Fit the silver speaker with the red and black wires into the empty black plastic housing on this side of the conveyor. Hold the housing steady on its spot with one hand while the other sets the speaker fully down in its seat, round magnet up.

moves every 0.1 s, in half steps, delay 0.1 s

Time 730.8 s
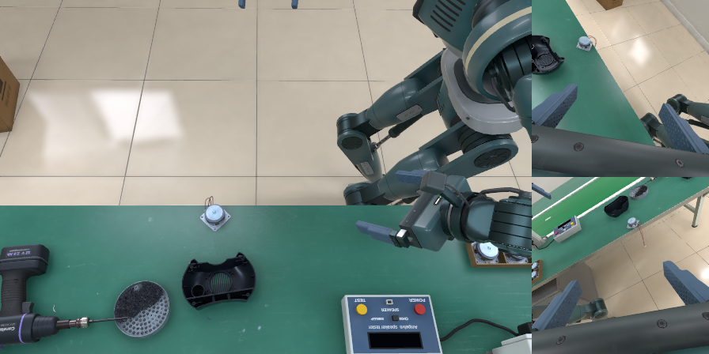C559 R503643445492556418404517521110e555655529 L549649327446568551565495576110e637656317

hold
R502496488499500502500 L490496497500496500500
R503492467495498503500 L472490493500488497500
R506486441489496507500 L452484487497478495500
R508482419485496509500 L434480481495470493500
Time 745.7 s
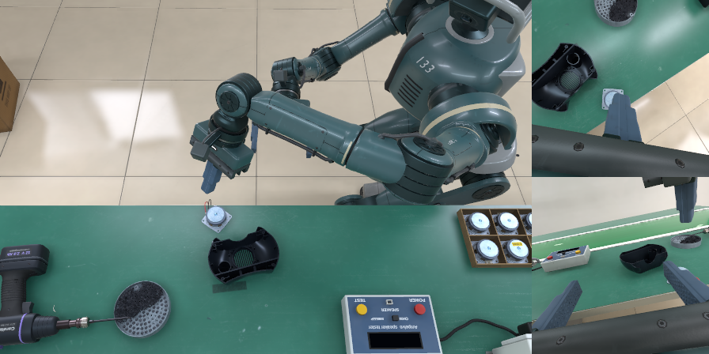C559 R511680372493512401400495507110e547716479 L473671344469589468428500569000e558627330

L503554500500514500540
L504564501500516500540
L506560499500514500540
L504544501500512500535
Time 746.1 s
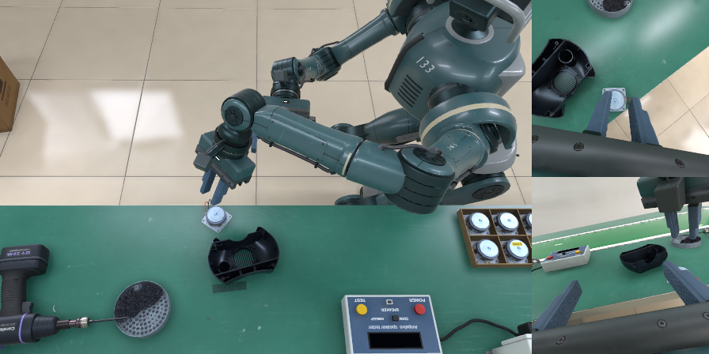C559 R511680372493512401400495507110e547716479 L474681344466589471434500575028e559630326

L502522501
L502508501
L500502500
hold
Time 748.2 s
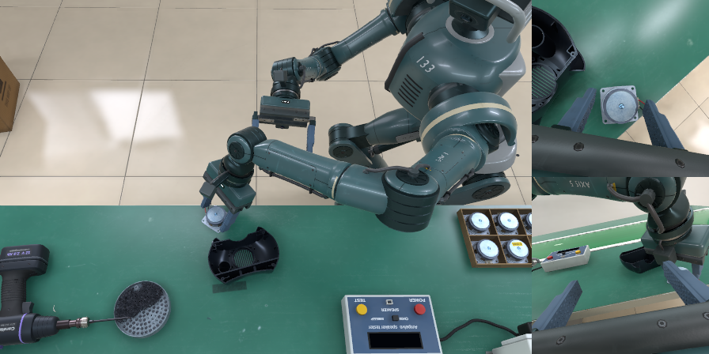C559 R511680372493512401400495507110e547716479 L473703343464589472438500579064e556638323

L500498500500500500460
L500500500500500500460
L500500500500500500460
L500500500500500500490
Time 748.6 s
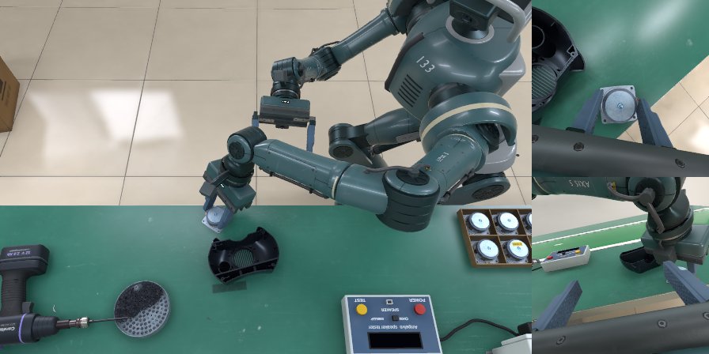C559 R511680372493512401400495507110e547716479 L473703343464589472438500579044e556638323

L500500500500500500490
L500500500500500500490
hold
hold
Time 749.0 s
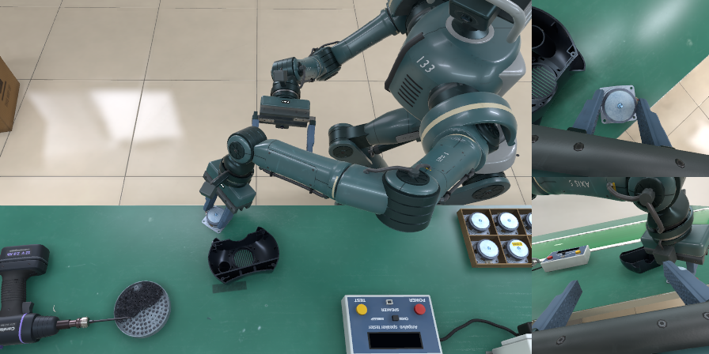C559 R511680372493512401400495507110e547716479 L473703343464589472438500579044e556638323

hold
hold
L500478500500496500500
L500454500500490500500
L500424500500484500500
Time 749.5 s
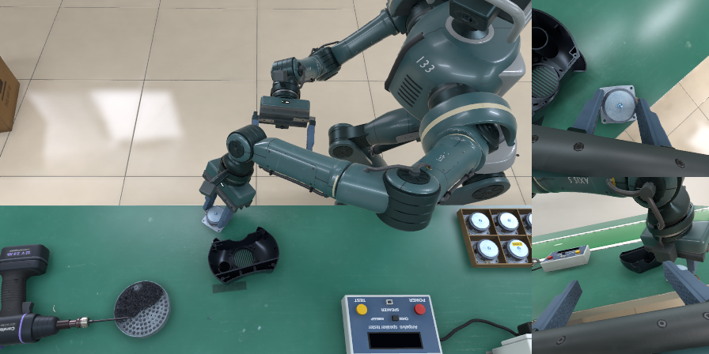C559 R511680372493512401400495507110e547716479 L473700343465589471437500577044e556638324

L501406498500480500500
L501396498500478500500e500466526
L501394498498476499500e499468530
L501396498498476499500e497466536
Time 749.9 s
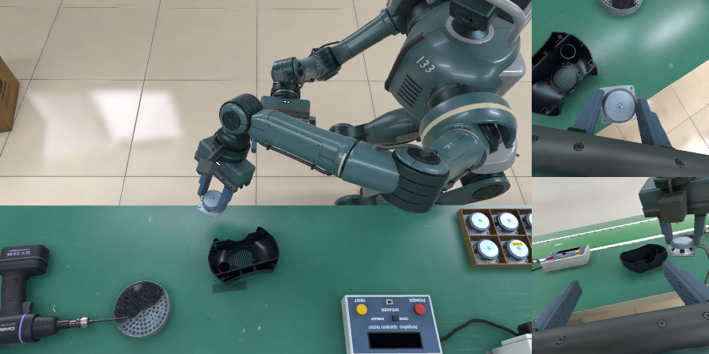C559 R511680372493512401400495507110e547716479 L474681343470589467426500567044e557631328

L504398495499476502500e499464537
L510416485499472502500e500472528
L518440471500468500500e499486514
L525474459500464500500e504496498
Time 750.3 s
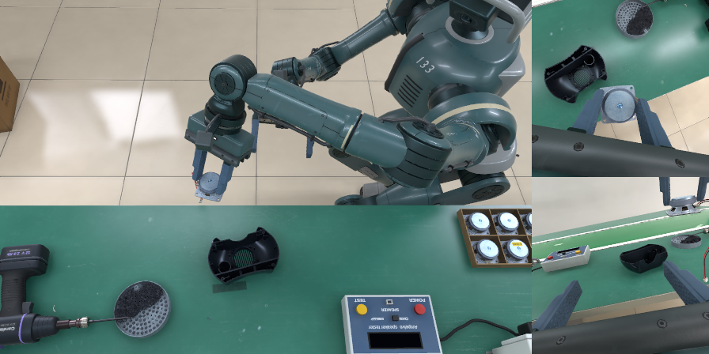C559 R511680372493512401400495507110e547716479 L476661341477589461414500551044e557624335

R501502496 L531506451498464499500e511504483
R501508476 L534534448498464499500
R503516451 L535552446500466500500
R505526423 L534574448500468500500
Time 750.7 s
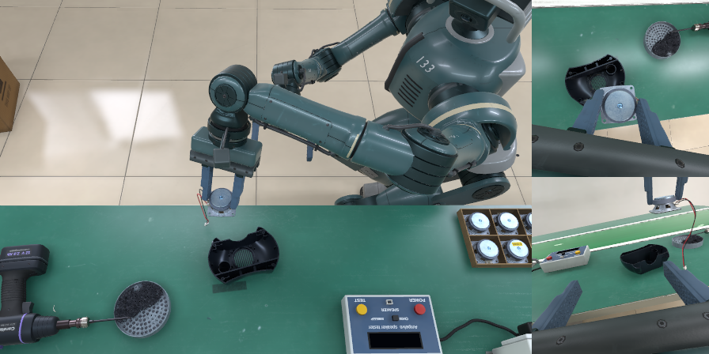C559 R511681369493512401400495506110e547716478 L482664331488589456404500527044e558624332

R507532401500500500500 L532584454500470500500
R507534391e498470435 L527588463500474500500e505534468
R508532394500500500500e485452448 L521582471500478500500e501536473
R506528413e481448459 L515564481501484498500
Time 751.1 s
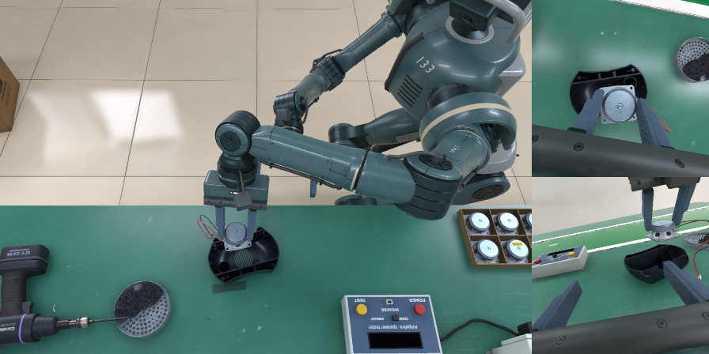C559 R513688348493512401400495506110e548712466 L488681322496589454400500507044e561630325

R503520436e488456467 L507540491501492498500
R502510466e492474481 L502518497
R500504487 L501506498
hold
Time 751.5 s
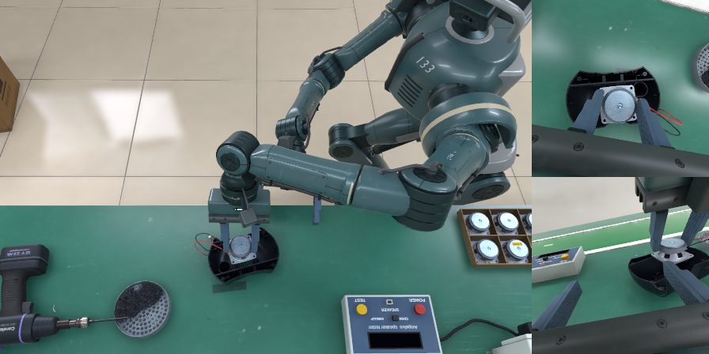C559 R514691337493512401400495506110e545703459 L490689320500589455400500502044e561634322

hold
hold
hold
hold
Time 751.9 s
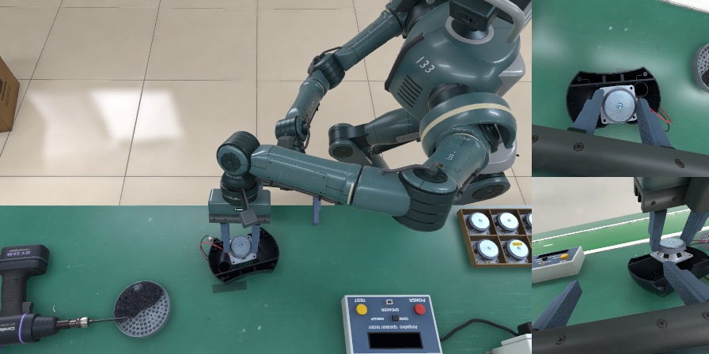C559 R514691337493512401400495506110e545703458 L490689320500589455400500502044e561634322

Re487486510
R500498500e475468519
Re470456522
Re471452520
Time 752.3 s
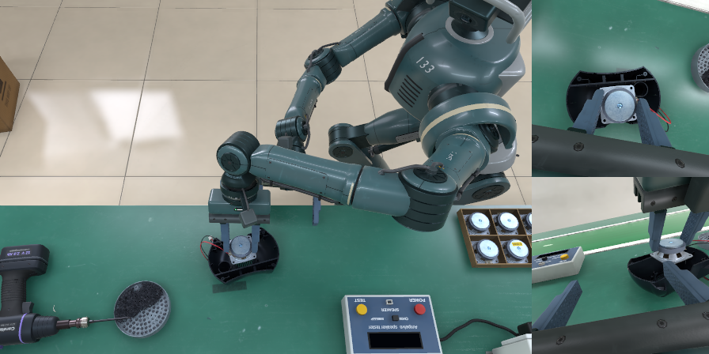C559 R514691337493512401400495506110e542700460 L490689320500589455400501502044e561634322

Re474450517
Re480454512
R502498501e483456509
Re487462507
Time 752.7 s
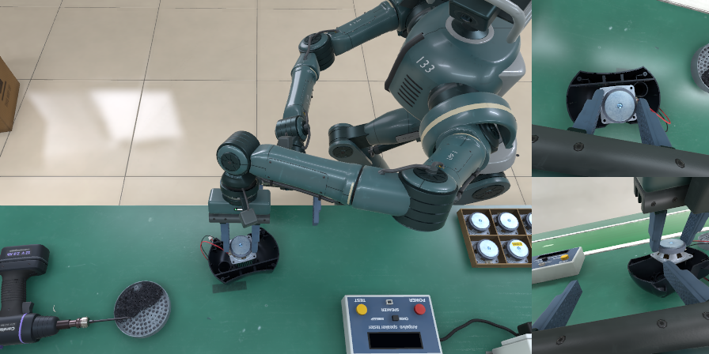C559 R514691337493512401400495506110e537690464 L490689320500589455400500502044e561634322

R499504492498498499500e497478495
R499512476e512508472
R498518470e521528461
R499520476e520528468
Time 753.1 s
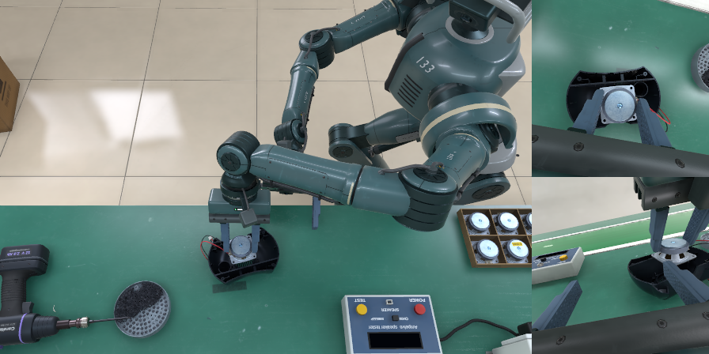C559 R513693334494512401400496506110e536686462 L490689320500589455400501502044e561634322

R498518486e515520481
R499516494e509514492
R498508499e505508497
R500504500e501504498
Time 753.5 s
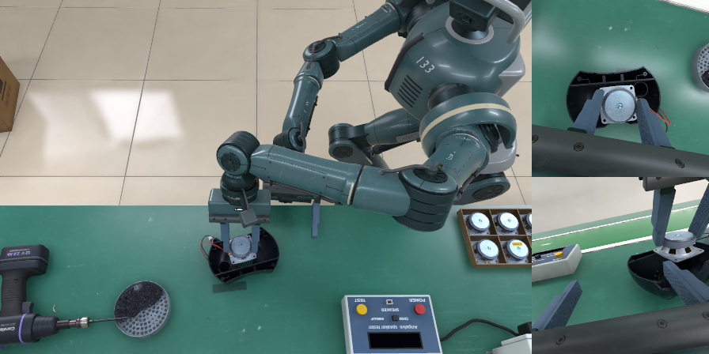C559 R513696331494512401400496506110e540691457 L490689320500589455400500502044e561634322

R500502500501500498500
hold
hold
L503510500500498503500
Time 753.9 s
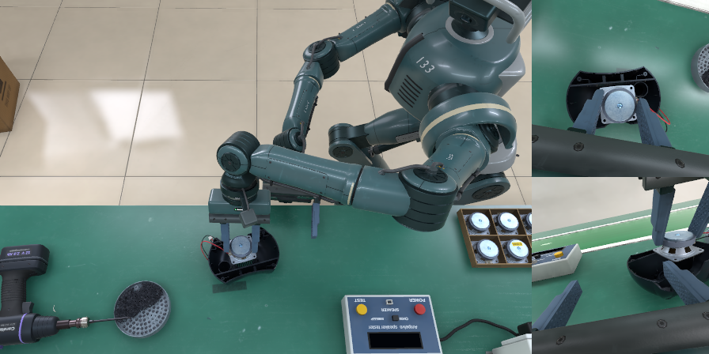C559 R513696331494512401400496506110e540691457 L490689320500589455400500502044e561634322

L504524501502498504500
L506534499502500504500
L503538500
L500534500
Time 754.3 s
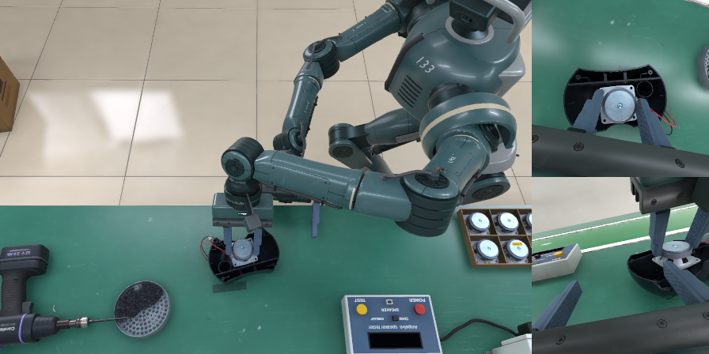C559 R513696331494512401400496506110e540691457 L491694320497589455400498502044e562635320

L500528500
L500520500
L500516500
L500512500
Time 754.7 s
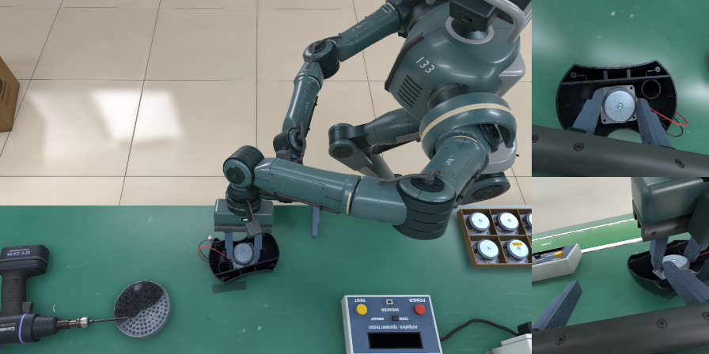C559 R513696331494512401400496506110e540691457 L491699320497589455400498502044e561637320

L500510500
L500506500
hold
hold
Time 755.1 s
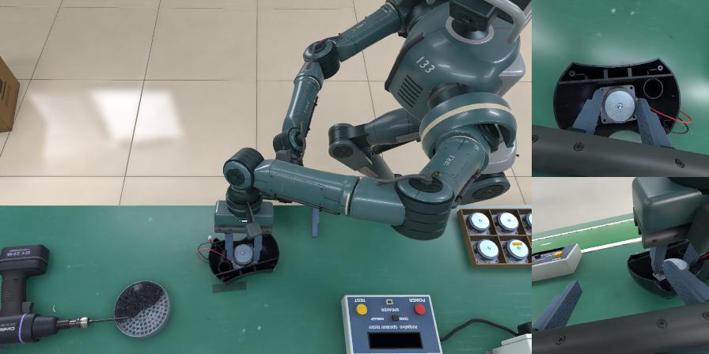C559 R513696331494512401400496506110e540691457 L491701320497589455400498502044e561638320

hold
hold
hold
hold
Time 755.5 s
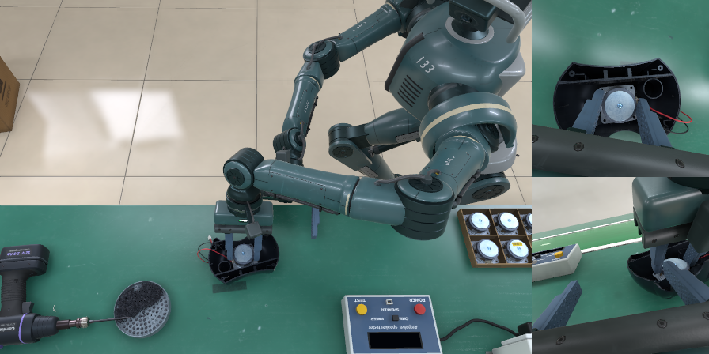C559 R513696331494512401400496506110e540691457 L491701320498589455400498502044e561638320

hold
hold
hold
L500500500
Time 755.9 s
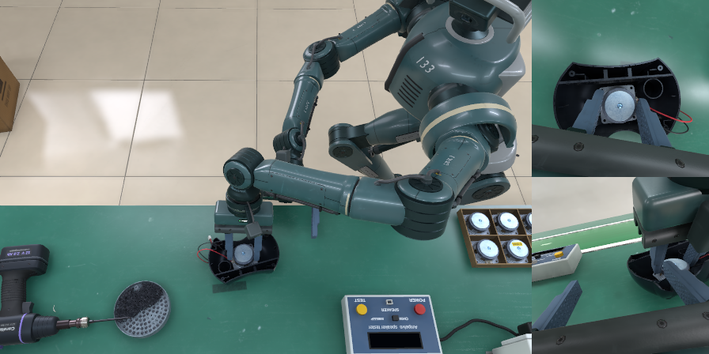C559 R513696331494512401400496506110e540691457 L491701320498589455400498502044e561638320

hold
hold
hold
L500500500500500500514
hold
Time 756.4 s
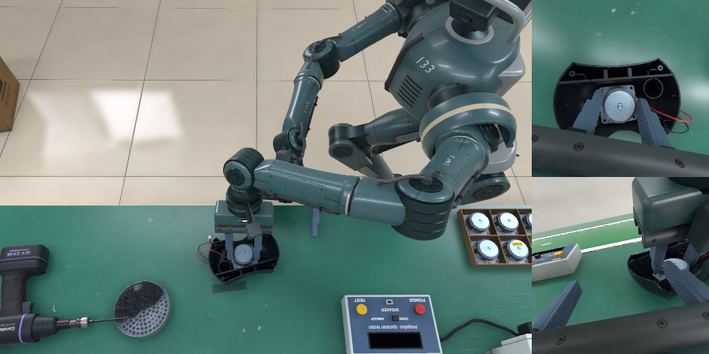C559 R513696331494512401400496506110e540691457 L491701320497589455400498502044e561638320

hold
hold
hold
hold
L498488499
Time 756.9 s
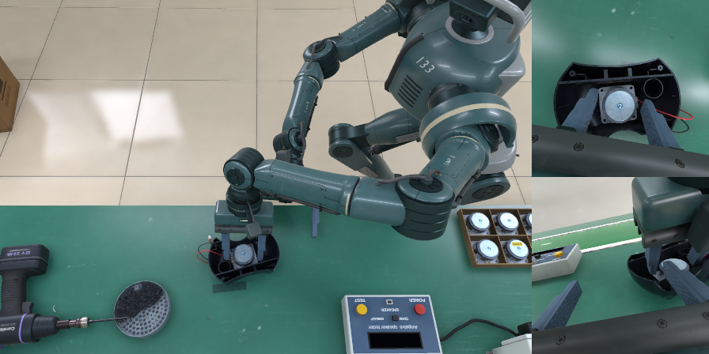C559 R513696331494512401400496506110e540691457 L491701320497589455400498502058e561638320

R500500500 L498474499
R501490506 L500456500
R500478516 L503446500
R502466542 L507448501499508502500
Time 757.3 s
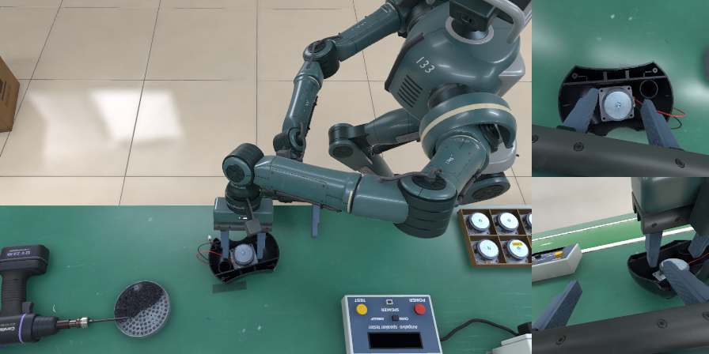C559 R513696332494512401400496506110e539690458 L491696320498589455400498501058e562636320

R505464571 L510464500499518502540
R508468590 L510480500496528502540
R508474596 L508488499496534502540
R507480582502500501500 L510492500496536502539e532510472
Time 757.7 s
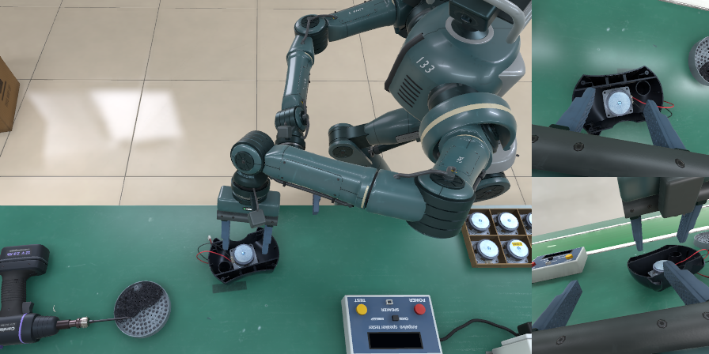C559 R514689345494512401400496506110e532679473 L492688320491589455401497513071e566633318

R507484562 L510494500496536502500e534514470
R505492532 L510496500496536502500
R501498511 L509494502496536502500
L512498502496536502500
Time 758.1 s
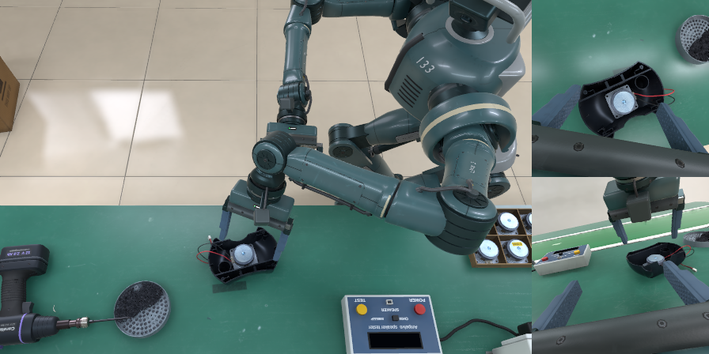C559 R515686358493513401400496506110e529670487 L494686320478587456408497539107e574635312

L513498503495536503500
L513496503496536505500
L513496503496536502500
L512496502496536502500
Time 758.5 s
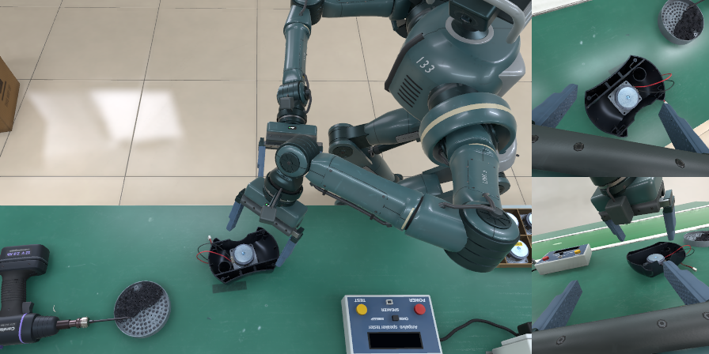C559 R515686358494513401400496506110e529671487 L497686321465585461422496562110e582639307

L512496502496536502500
L513496503496536502500
L515496504496536502500
L513496506498536503500
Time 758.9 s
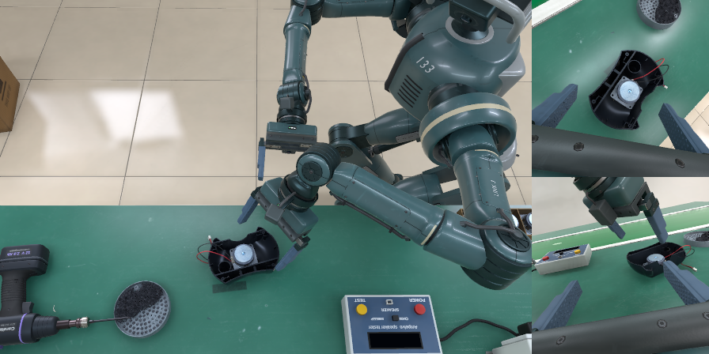C559 R515686358494513401400496506110e529671487 L499685321455584469441498581110e589645302

L512496504498534503500
L510498503496528502500
L509498502496522502500
hold
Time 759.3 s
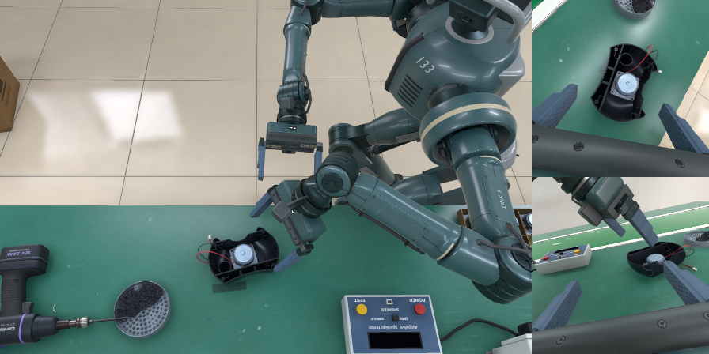C559 R515686358494513401400496506110e529671487 L502684322447582479462499592110e596652299

L502500501500504500500
hold
L500500500
L498502499
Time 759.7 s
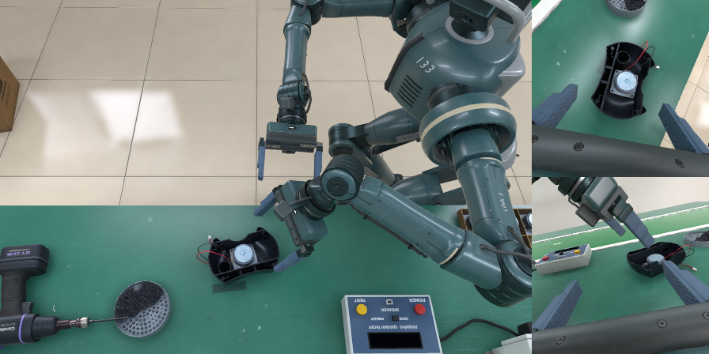C559 R515686358494513401400496506110e529671487 L503684322446582481467500595110e597654298

L494518498
L490538497
R500500500 L488550496501498498500
L490552497
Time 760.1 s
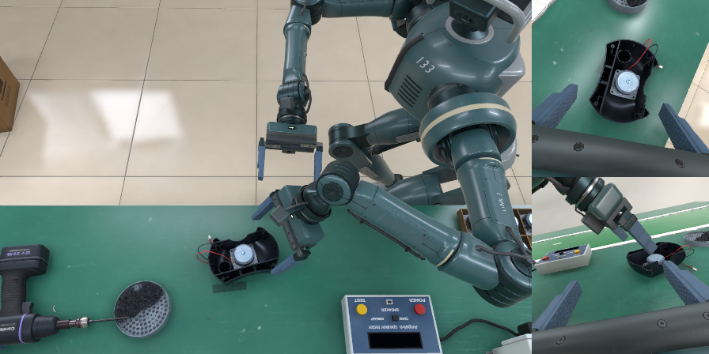C559 R515686358494513401400496506110e529671487 L501689322446582481467500594110e597655298

L494542498
L498528499
L500512500
hold
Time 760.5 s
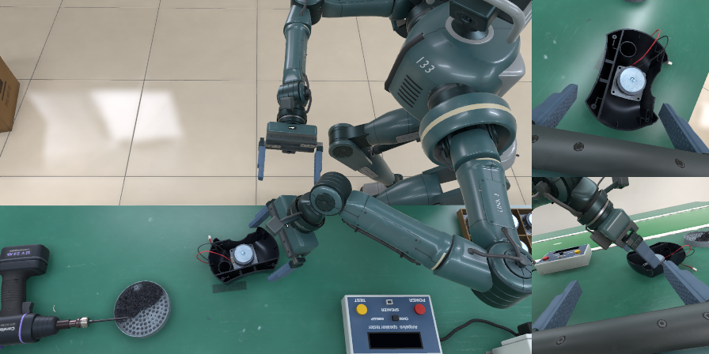C559 R515686358494513401400496506110e529671487 L500697321446582481466500594110e596656298

hold
L500500500500500500474
hold
hold
hold
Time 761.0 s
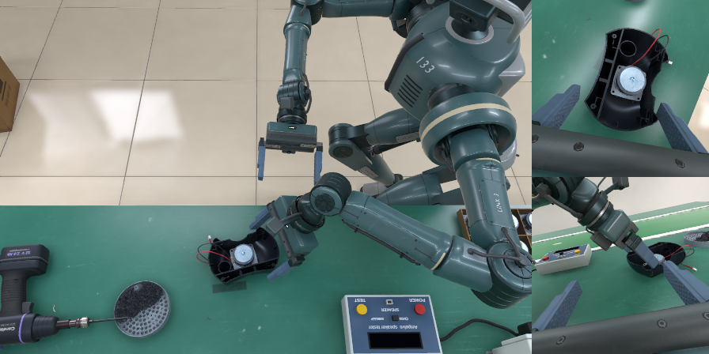C559 R515686358494513401400496506110e529671487 L500697322446582481467500594099e596656298

hold
hold
hold
L500500500500500500504
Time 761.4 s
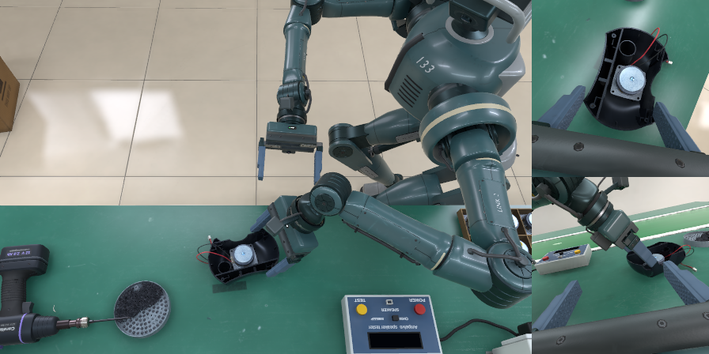C559 R515686358494513401400496506110e529671487 L500697322446582481467500594091e596656298

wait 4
L495500493500502500500
L490500487e498508499
L483500479500504500500
L480498474500506500500
L478498473502506501500
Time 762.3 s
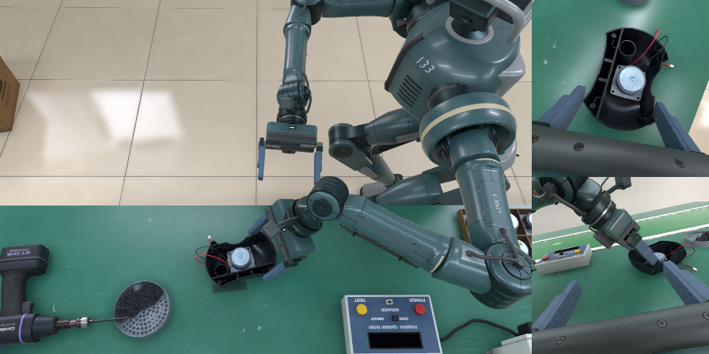C559 R515686358494513401400496506110e529671487 L498697319446582482468500595091e596657298

L478498473500506503500
L478498473499506502500
L478498473499506502500
L477498474500506500500
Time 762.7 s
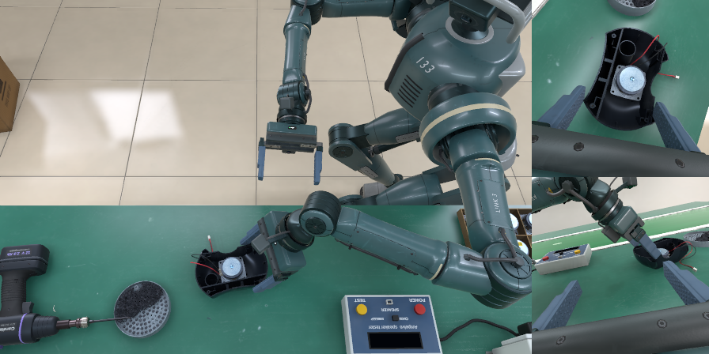C559 R515686358494513401400496506110e529671487 L494697313445582485473500596091e595656298

L478500473500506500500
L482500478499506502500
L488500483499504502519
hold
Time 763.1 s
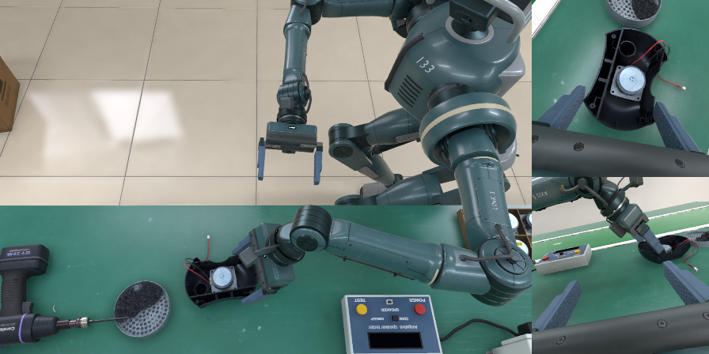C559 R515686358494513401400496506110e529671487 L490697308444582487477500597091e593654299

L498498496
L500500500
hold
hold
